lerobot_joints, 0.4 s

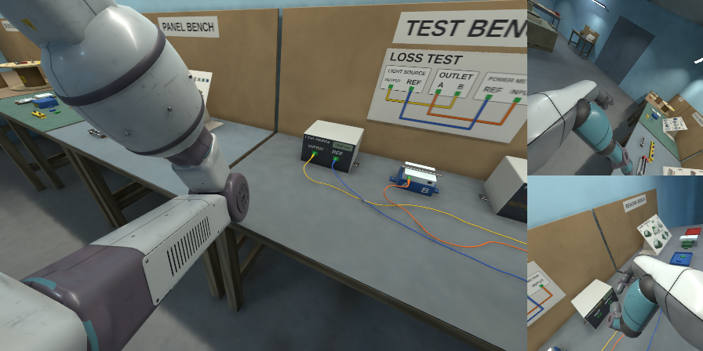R joints 148 78 -98 125 -133 75 -47, 759 -401 284, 70 33 -64, 42 -91 0, 9, tips 24 37 133, 26 79 135, 9 54 92. L joints 100 11 17 142 -79 -106 45, 396 574 446, 58 70 -42, 77 -63 0, 119, tips 21 14 152, 30 -130 154, 6 -130 154. Torso joints 281. Base. Camera 254 44 446, 71 40 -58, 49 -87 0
{"right_j1.pos": 148.4, "right_j2.pos": 78.2, "right_j3.pos": -97.7, "right_j4.pos": 125.2, "right_j5.pos": -133.1, "right_j6.pos": 75.2, "right_j7.pos": -46.6, "right_grip.pos": 8, "right_thumb_x.pos": 23.8, "right_thumb_y.pos": 37.2, "right_thumb_z.pos": 133.5, "right_index_x.pos": 26.3, "right_index_y.pos": 79.1, "right_index_z.pos": 135.1, "right_middle_x.pos": 8.5, "right_middle_y.pos": 54.0, "right_middle_z.pos": 92.5, "left_j1.pos": 100.4, "left_j2.pos": 11.4, "left_j3.pos": 17.1, "left_j4.pos": 142.5, "left_j5.pos": -79.3, "left_j6.pos": -105.7, "left_j7.pos": 44.7, "left_grip.pos": 100, "left_thumb_x.pos": 21.4, "left_thumb_y.pos": 13.5, "left_thumb_z.pos": 151.9, "left_index_x.pos": 29.9, "left_index_y.pos": -129.6, "left_index_z.pos": 153.6, "left_middle_x.pos": 5.8, "left_middle_y.pos": -130.1, "left_middle_z.pos": 154.5, "t1.pos": 280.7, "forward.pos": 0.0, "left.pos": 0.0, "turn_left.pos": 0.0}

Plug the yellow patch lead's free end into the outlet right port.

{"right_j1.pos": 148.4, "right_j2.pos": 78.3, "right_j3.pos": -97.7, "right_j4.pos": 125.2, "right_j5.pos": -133.1, "right_j6.pos": 75.1, "right_j7.pos": -46.7, "right_grip.pos": 8, "right_thumb_x.pos": 23.9, "right_thumb_y.pos": 36.8, "right_thumb_z.pos": 133.5, "right_index_x.pos": 26.3, "right_index_y.pos": 79.1, "right_index_z.pos": 135.1, "right_middle_x.pos": 8.5, "right_middle_y.pos": 53.8, "right_middle_z.pos": 92.1, "left_j1.pos": 100.5, "left_j2.pos": 11.4, "left_j3.pos": 17.0, "left_j4.pos": 142.5, "left_j5.pos": -79.4, "left_j6.pos": -105.8, "left_j7.pos": 44.6, "left_grip.pos": 100, "left_thumb_x.pos": 21.3, "left_thumb_y.pos": 13.5, "left_thumb_z.pos": 151.9, "left_index_x.pos": 29.9, "left_index_y.pos": -129.5, "left_index_z.pos": 153.6, "left_middle_x.pos": 5.8, "left_middle_y.pos": -130.1, "left_middle_z.pos": 154.5, "t1.pos": 280.7, "forward.pos": -13.2, "left.pos": -58.7, "turn_left.pos": -5.8}
